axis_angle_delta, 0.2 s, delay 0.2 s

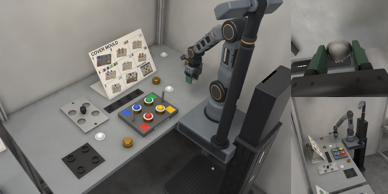R 309 -75 997, 1 -1 -100, -2 -100 1, 50. Base. Camera -421 1027 1967, 54 -53 -65, -70 -72 1

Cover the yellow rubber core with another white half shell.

position: 0.5 10.7 1.2; rotation: 1.00 -0.06 0.06 0.6; gripper: 4.6
base: 0.0 0.0 0.0
